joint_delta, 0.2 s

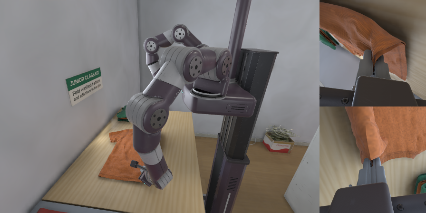R joints -2 52 49 103 -3 -33 -86, 294 -174 125, 16 3 -99, 99 1 16, 3. L joints 49 86 34 79 90 49 14, 303 212 67, 44 -66 -61, 44 75 -49, 7. Torso joints 948. Base. Camera 165 752 647, 12 -91 -40, -99 -14 2

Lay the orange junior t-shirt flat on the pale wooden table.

R511521493477493515495503 L503515494500524507561501 B500500500
